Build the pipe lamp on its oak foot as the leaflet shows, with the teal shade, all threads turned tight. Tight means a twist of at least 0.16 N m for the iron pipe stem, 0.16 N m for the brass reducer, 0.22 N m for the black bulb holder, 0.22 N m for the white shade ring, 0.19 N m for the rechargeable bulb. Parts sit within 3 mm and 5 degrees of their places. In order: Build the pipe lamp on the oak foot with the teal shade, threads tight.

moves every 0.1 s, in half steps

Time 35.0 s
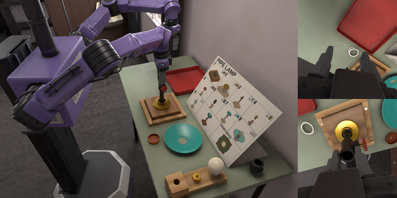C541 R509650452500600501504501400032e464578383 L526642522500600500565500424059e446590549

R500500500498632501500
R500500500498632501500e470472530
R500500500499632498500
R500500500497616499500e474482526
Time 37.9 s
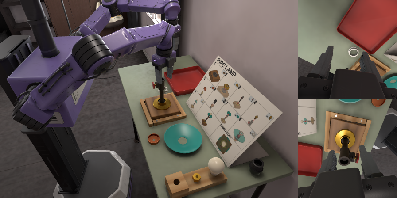C541 R513641439501600500427501431050e461572374 L526642522500600500565500424059e446590549

R528522392498378501500e527540395
R528528392500378500500e521548397
R529532394498378501500e515556402
R529534394498376501500e511562410
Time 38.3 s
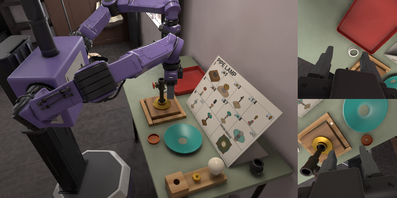C541 R518645418501600500501500400050e465581353 L526642522500600500565500424059e446590549

R529536396498376501500e505564415
R529538396500376500500e499566422
R527540397500378500500e495568428
R527540397498378501500e489568435
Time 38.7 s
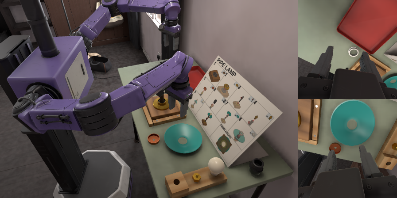C541 R524653398500600501574500433050e465594338 L526642522500600500565500424059e446590549

R527542397497376499500e489566444
R528544399499376498500e484564448
R526544399500376500500e483560455
R526546399500378500500e484558463
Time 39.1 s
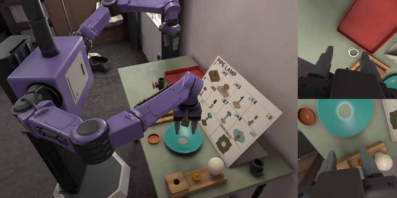C541 R529661378500600501600500509050e462606327 L526642522500600500565500424059e446590549

R526548399499376498500e484558468
R527548401499378498500e481554471
R526548404499380498500e485546480
R524546414499388498500e487538486
